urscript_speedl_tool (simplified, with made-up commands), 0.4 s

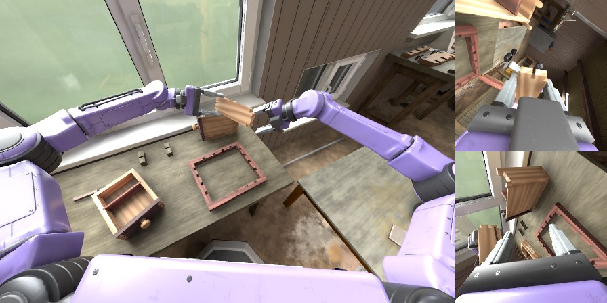R 106 405 450, -75 60 28, 56 80 -23, 73. L -32 345 483, 96 25 12, 18 -89 41, 57. Base. Head 3 53. Camera 584, 0 79 61, 100 0 0

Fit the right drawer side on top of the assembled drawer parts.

right: speedl(in_tool([0.019, -0.009, 0.000, -0.18, 0.06, 0.03]), a=5)
right: rq_move(58)
left: speedl(in_tool([0.013, 0.056, -0.047, 0.32, 0.27, -0.61]), a=5)
left: rq_move(129)
set_base([0.000, 0.000, 0.000])
set_head([0.00, 0.00])
